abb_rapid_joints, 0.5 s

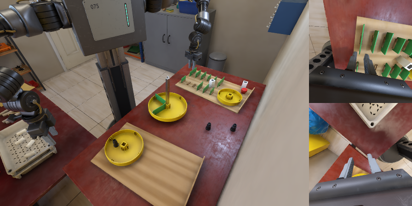R joints 96 65 -121 121 -67 -10 -114, 382 -423 150, 0 0 -100, -97 22 0, 42. L joints 71 98 -120 130 -47 -26 -146, 174 505 87, 0 -1 -100, 97 23 0, 22. Torso joints 791. Base. Camera 938 -217 679, -65 34 -68, 50 87 -5
T_ROB_R: MoveAbsJ [96.1,65.5,-120.7,121.0,-66.6,-10.5,-114.5], vmax, fine, tool0;
T_ROB_R: g_MoveTo 41.7;
T_ROB_L: MoveAbsJ [71.2,97.8,-120.4,129.8,-46.8,-26.5,-146.3], vmax, fine, tool0;
T_ROB_L: g_MoveTo 21.7;
Set_torso [791.0];
Set_base [0.0,0.0,0.0];

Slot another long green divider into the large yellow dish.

T_ROB_R: MoveAbsJ [96.1,65.5,-120.7,121.1,-66.6,-10.6,-114.4], vmax, fine, tool0;
T_ROB_L: MoveAbsJ [73.6,100.0,-123.3,126.9,-45.4,-24.6,-146.1], vmax, fine, tool0;
Set_base [-0.1,0.0,0.0];
